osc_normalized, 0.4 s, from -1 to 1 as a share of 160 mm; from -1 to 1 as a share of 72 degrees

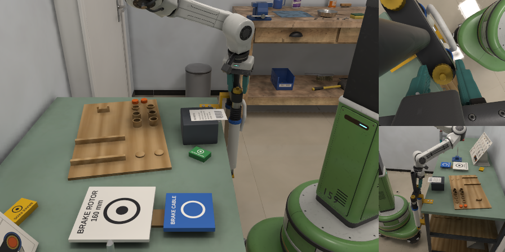R 239 -307 109, -17 -17 -97, -69 72 0, 41. Base. Camera 840 590 558, -36 -79 -49, -91 42 0

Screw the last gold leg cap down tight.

[0.013, -0.010, 0.005, 0.000, -0.004, 0.633, 0.12, 0.000, 0.000, 0.000]
